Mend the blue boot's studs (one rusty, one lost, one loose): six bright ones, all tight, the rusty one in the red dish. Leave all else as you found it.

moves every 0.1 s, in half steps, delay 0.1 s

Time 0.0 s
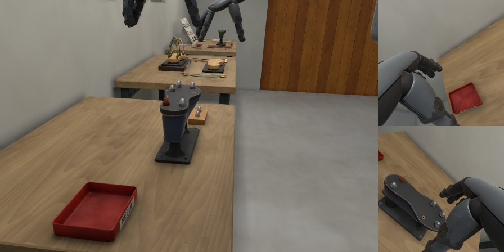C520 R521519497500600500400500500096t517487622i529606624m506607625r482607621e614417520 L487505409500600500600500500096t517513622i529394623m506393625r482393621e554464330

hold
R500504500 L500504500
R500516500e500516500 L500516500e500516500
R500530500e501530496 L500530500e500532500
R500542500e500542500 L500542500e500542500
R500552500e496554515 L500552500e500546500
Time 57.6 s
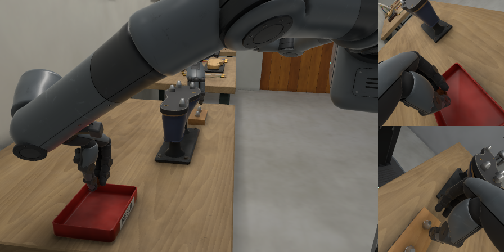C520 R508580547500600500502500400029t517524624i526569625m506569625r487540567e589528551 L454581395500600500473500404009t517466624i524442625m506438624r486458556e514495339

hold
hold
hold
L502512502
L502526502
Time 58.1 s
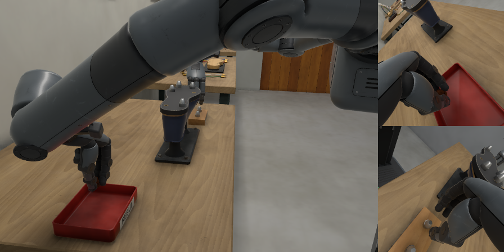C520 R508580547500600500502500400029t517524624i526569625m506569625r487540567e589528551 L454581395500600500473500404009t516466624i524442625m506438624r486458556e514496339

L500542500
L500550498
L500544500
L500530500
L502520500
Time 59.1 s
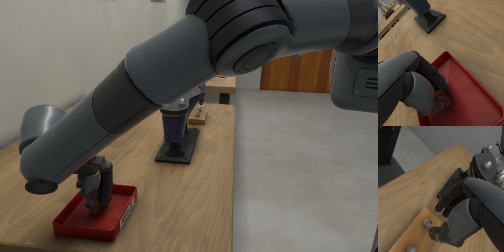C520 R508580547500600500502500400029t517524624i526569625m506569625r487540567e589528551 L454595395500600500473500404012t516468624i525442625m506437624r486458556e511503342

Lt500502500i500497500m500498500
Lt500506500i501492500m500494500r500501502
Lt501508500i501490500m500491500r500501505
Lm500494500r500501505
Lm500498500r500501506
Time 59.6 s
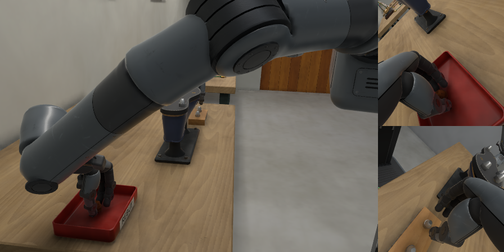C520 R508580547500600500502500400029t517524624i526569625m506569625r487540567e589528551 L454595395500600500473500404027t516474624i525433625m506429625r487459560e511503342

Lt500501499m500502500r500501505
Lr500501505
hold
hold
hold
L499472496
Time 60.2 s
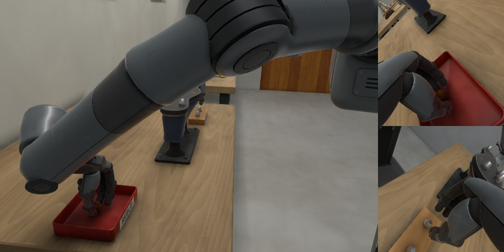C520 R508580547500600500502500400029t517524624i526569625m506569625r487540567e589528551 L454595395500600500473500404030t517476623i526430625m506430625r487460567e511503342

L498444488
L497426458
L493424428
L488426409
L490434405
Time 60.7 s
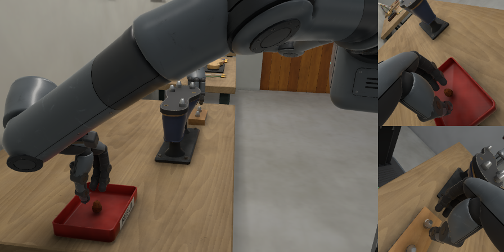C520 R509580547500600500502500400029t517524624i526569625m506569625r487540567e589528551 L453580387500600500473500404030t517476623i526430625m506430625r487460567e516496336

L490446419
L492458438
L496478466
L499494490
L500500500
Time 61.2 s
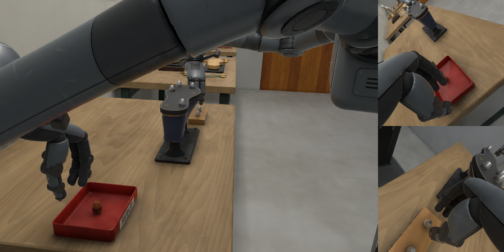C520 R508580547500600500502500400029t517524624i526569625m506569625r487540567e589528551 L451567368500600501473501404030t517476623i526430625m506430625r487460567e521492331

hold
R500502498
R501522494
R500544488
R499548492
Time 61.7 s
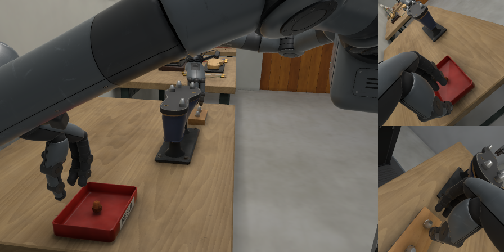C520 R509582547500600500502500400029t517524624i526569625m506569625r487540567e589528551 L451567368500600500473500404030t517476623i526430625m506430625r487460567e521492331

R499540496
R502532498
R502524500t500502500i500498500m500498500e498502498
R500518500t500505499i500497499m500498499
R500514500t500502500i500499500m500499500
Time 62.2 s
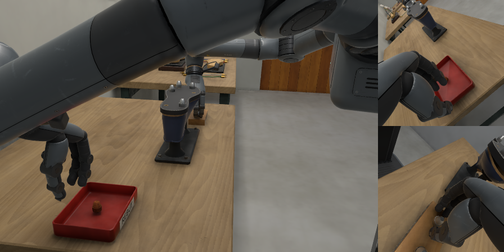C520 R509592545500600500502500400029t517524624i526569625m506569625r487540567e588532549 L451567368500600500473500404030t517476623i526430625m506430625r487460567e521492332

hold
R500514498
Rt499501500
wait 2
R500510502t499502500 L498500500
R502506504t499503500i500498500m500497500
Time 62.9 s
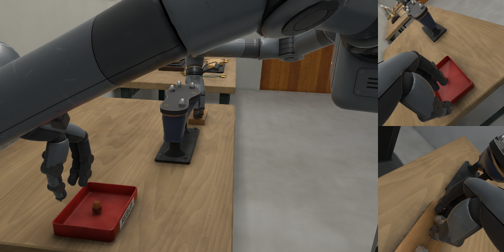C520 R509592546500600501502501400026t517525623i525568625m506568625r487540567e588532549 L451567367500600500473500404030t517476623i526430625m506430625r487460567e521492332

Rt499504500i500495500m500495500
R502506502t500504500m500495500 L499500504
Rt500504500i499495500m500495500
Rt500505500i500495500m500495500
Ri499495500m500499500 L500500500
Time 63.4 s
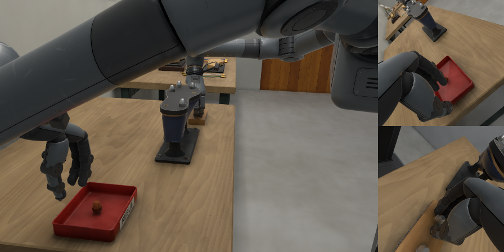C520 R509592546500600501502501400019t517528624i525563625m506563625r487540567e588532549 L451567368500600500473500404030t517476623i526430625m506430625r487460567e521492332

Rt500506500i500499500m500501500
Rt500507499m500501499
hold
Rt500508499
hold
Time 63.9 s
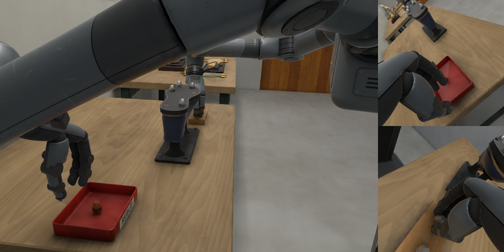C520 R509592546500600501502501400014t516532624i525562625m506563624r487540567e588532549 L451567368500600500473500404030t517476623i526430625m506430625r487460567e521491331

Rt501501500i500498500
Rt501506498i500495499m500497499r500500499
Rt502511496i499492497m500494498r500500497
Rt502515495i499491497m500493498
Rr500500497
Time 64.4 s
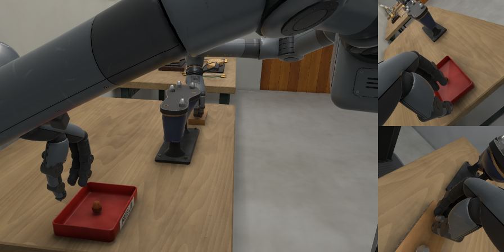C520 R509592546500600500502500400011t516533623i525560625m506562624r487540565e588532549 L451567368500600500473500404030t517476623i526430625m506430625r487460567e521492331

Rr500500497
Rt502514496r500500497
Rr500500497
R502504500
R502494500r500500497
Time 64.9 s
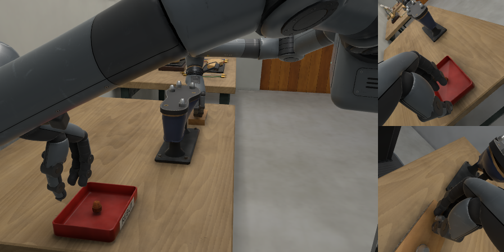C520 R509592546500600500502500400010t516534623i525560625m506562624r487540561e588532549 L451567368500600500473500404030t517476623i526430625m506430625r487460567e521491331

R500478500
R500456500500498500500 L500500500
R499436496500492500500m500494497r500501498
R498414486500466500500
R497396474500440500500e456446504
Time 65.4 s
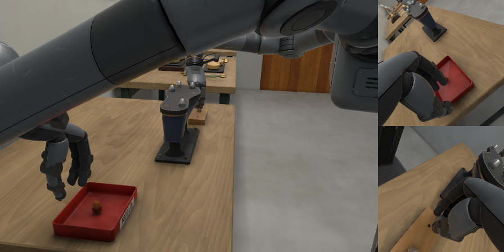C520 R509581546500600500508500400010t516534623i525560625m506562624r487541557e589529551 L451567368500600500473500404030t517476623i526430625m506430625r487460567e521492331

R493390465500422500500r500502499e442422501
R493390463500412500500e439408496
R492400457500412500500e438398488 Le500494502
R492412451500414500500e443380481 Le498496502
R489438433500414500500e446386469
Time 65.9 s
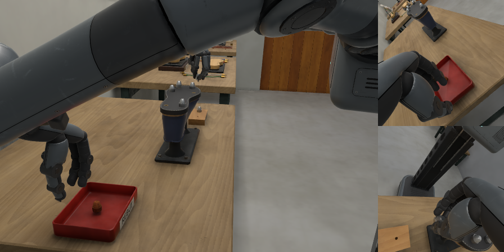C520 R507553535499600500574501433010t516534623i525560625m506562624r486543556e575508550 L451567368500600500473500404030t517476623i526430625m506430625r487460567e521491332

R489464411500412500500e442412457
R484484391500410498500e441432445
R483494385500412500500e439434435
R485500401500424500500e449442436
R490504423500440500500e463464448
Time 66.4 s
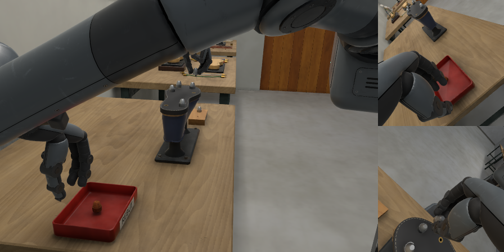C520 R503546509500600500600500510010t516534623i525560625m506562624r486543556e559484537 L451568368500600500473500404030t517476623i526430625m506430625r487460567e521491332

R496514452498462500500e476490469
R497522480498484500500
R499516496
R500506500500498500500
hold
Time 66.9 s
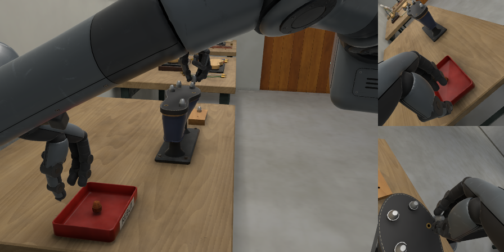C520 R502549501500600500594500533010t516534623i525560625m506562624r486543556e554480529 L451567368500600500473500404030t517476623i526430625m506430625r487460567e521491332

hold
hold
R498512502
R496524501
R498526500
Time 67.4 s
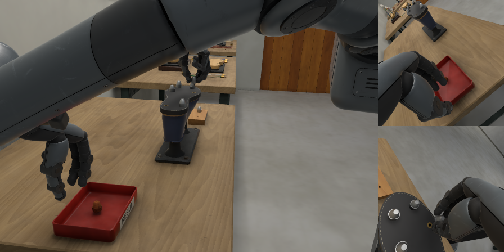C520 R502551501500600500594499534010t516534623i525560625m506562624r486543556e553481529 L451567368500600500473500404030t517476623i526430625m506430625r487460567e521491332

R500522500500502502500
R500516500
R502512500
R502512500
R500510500
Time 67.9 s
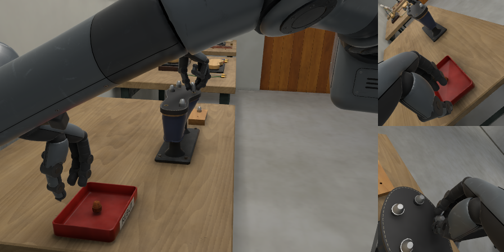C520 R502556501500600500594500533010t516534623i525560625m506562624r486543556e552484529 L451567368500600500473500404030t517476623i526430625m506430625r487460567e521491332

R498506500
hold
hold
R498502500500546500500e502502504
R500502500500594498500e510504513
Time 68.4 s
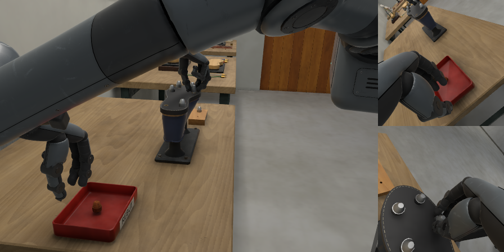C520 R502557500499600501596500529010t516535623i525561625m506563624r486543556e552484529 L451567368500600500473500404030t517476623i526430625m506430625r487460567e521491332

R500504500498612498500
R502506500498614498500e535500538
R502504498500614498500 L500500498
R499504496500614498500e556486547
R498504496498616500500
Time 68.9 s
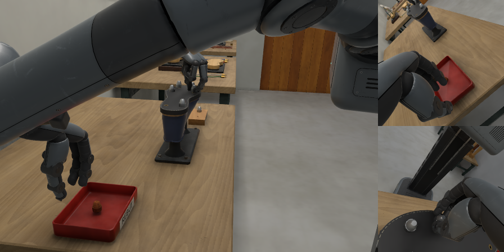C520 R503557501500600501574501432010t517535623i525561625m506563624r486543556e560484537 L451567368500600500473500404030t517476623i526430625m506430625r487460567e521491332

R498504496498616500500e579474548
R498504496498614500500
R496504497500612498500e580462528
R494504497498604500500
R494504499498598500500e555450501
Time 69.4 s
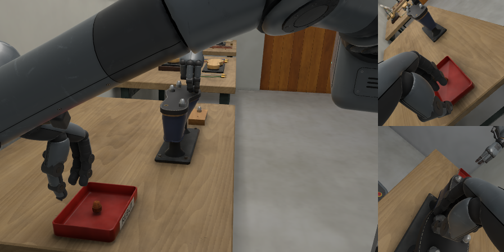C520 R504558501501600501477501403010t517535623i525561625m506562624r486543556e580476549 L451567368500600500473500404030t517476623i526430625m506430625r487460567e521491332

R494504499498576500500
R494504499498546502500t500514495m500495498
R494504501500524502500
R494504501500518500500 L496502502
R492504501500518500500
